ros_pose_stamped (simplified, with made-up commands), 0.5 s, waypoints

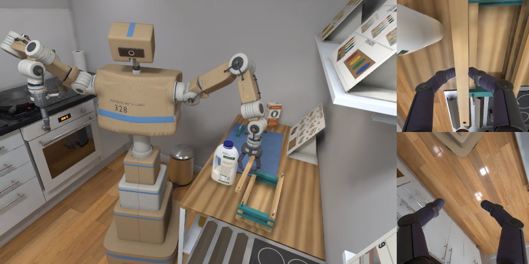R 295 -312 331, 1 0 -100, 80 61 0, 62, tips 0 -40 146, 0 39 147. L 255 581 169, 0 0 -100, 34 94 0, 15, tips 0 15 145, 0 -17 146. Base. Camera 1109 377 837, -87 -4 -50, -9 99 7
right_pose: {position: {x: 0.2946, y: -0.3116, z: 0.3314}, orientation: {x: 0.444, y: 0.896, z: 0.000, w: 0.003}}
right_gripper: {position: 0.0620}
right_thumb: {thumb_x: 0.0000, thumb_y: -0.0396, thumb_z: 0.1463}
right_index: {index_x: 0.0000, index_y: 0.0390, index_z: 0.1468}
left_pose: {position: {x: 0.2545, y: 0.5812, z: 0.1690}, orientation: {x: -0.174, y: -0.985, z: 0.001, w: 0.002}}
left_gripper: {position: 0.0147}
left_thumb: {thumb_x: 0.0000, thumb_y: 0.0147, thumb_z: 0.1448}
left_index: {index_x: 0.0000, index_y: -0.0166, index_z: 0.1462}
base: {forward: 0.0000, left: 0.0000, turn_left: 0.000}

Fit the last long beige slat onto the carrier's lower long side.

right_pose: {position: {x: 0.2939, y: -0.3114, z: 0.3317}, orientation: {x: 0.444, y: 0.896, z: 0.000, w: 0.003}}
right_thumb: {thumb_x: 0.0000, thumb_y: -0.0395, thumb_z: 0.1463}
right_index: {index_x: 0.0000, index_y: 0.0387, index_z: 0.1467}
left_pose: {position: {x: 0.2569, y: 0.5792, z: 0.1624}, orientation: {x: -0.175, y: -0.985, z: 0.002, w: -0.002}}
left_gripper: {position: 0.0005}
left_thumb: {thumb_x: 0.0000, thumb_y: -0.0153, thumb_z: 0.1278}
left_index: {index_x: 0.0000, index_y: 0.0290, index_z: 0.1139}
base: {forward: 0.0000, left: -0.0002, turn_left: 0.000}
